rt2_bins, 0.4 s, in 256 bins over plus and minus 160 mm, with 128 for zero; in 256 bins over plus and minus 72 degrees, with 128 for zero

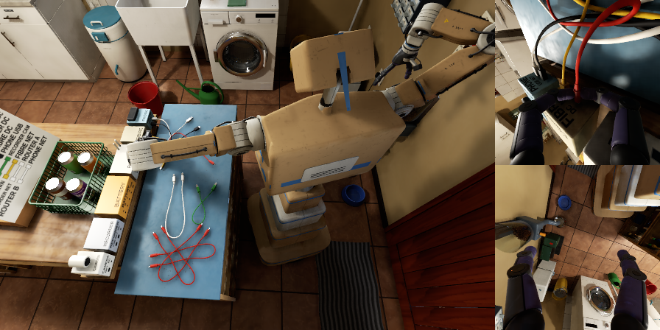R 227 -439 265, 0 0 -100, 0 100 0, 126, tips 0 -74 146, 0 74 147. L 347 664 46, 70 1 -71, -69 24 -68, 6, tips 0 12 129, 0 -11 130. Base. Camera -453 344 1077, 47 -9 -88, -24 -97 -3

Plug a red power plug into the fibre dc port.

0 128 128 128 128 128 128 0 128 128 128 128 128 128 129 132 128 128 128 128 255 128 124 125 128 133 123 128 128 128
